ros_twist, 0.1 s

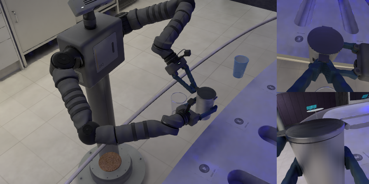R 664 27 122, 22 96 -17, 97 -22 -1, 79. L 599 22 182, 75 -8 -65, -11 -99 0, 0. Camera 989 -936 1063, -45 61 -66, 82 57 -4

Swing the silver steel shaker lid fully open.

right_twist: {linear: {x: 0.000, y: 0.000, z: 0.000}, angular: {x: 0.00, y: 0.00, z: 0.00}}
right_gripper: {position: 0.055}
left_twist: {linear: {x: 0.042, y: -0.010, z: 0.108}, angular: {x: 0.00, y: 0.00, z: 0.00}}
left_gripper: {position: 0.000}
